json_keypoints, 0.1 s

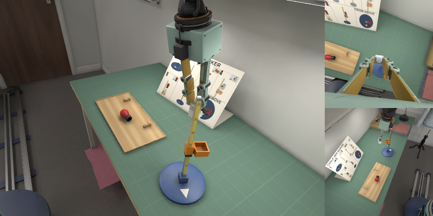R 823 -380 289, 20 -5 -98, 18 -98 8, 33. Camera 431 -754 640, 46 66 -60, 84 -54 6
{"arm": {"points": [799.4, -373.9, 406.7, 818.8, -353.8, 287.1, 828.2, -405.3, 291.5]}}

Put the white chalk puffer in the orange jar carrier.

{"arm": {"points": [804.4, -401.1, 416.0, 831.6, -400.9, 298.7, 832.0, -420.9, 300.5]}}
